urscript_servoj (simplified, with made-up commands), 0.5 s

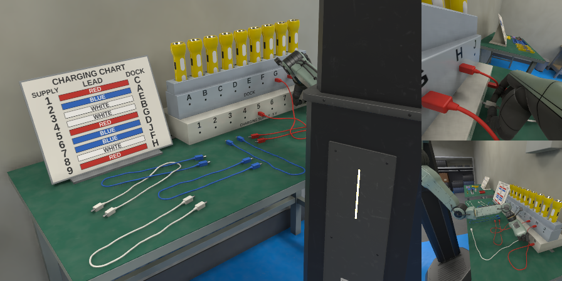R joints -58 27 75 -33 -73 88, 529 533 26, 14 38 -92, 94 -35 0, 0, tips 20 42 128, 24 69 131, 8 54 75, -14 52 67. Torso joints 632. Base. Camera -892 -285 599, 67 62 -40, 66 -75 -7
servoj([-1.0121, 0.4631, 1.3015, -0.5789, -1.2779, 1.5352])
rq_move(255)
set_thumb([0.020, 0.042, 0.128])
set_index([0.024, 0.069, 0.131])
set_middle([0.008, 0.054, 0.075])
set_ring([-0.014, 0.052, 0.067])
set_torso([0.632])
set_base([0.000, 0.000, 0.0000])

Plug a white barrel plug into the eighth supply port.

servoj([-1.0126, 0.4652, 1.2980, -0.5794, -1.2763, 1.5357])
set_thumb([0.024, 0.061, 0.119])
set_index([0.028, 0.051, 0.120])
set_middle([0.008, 0.055, 0.074])
set_ring([-0.014, 0.052, 0.066])
set_base([0.000, 0.000, 0.0006])
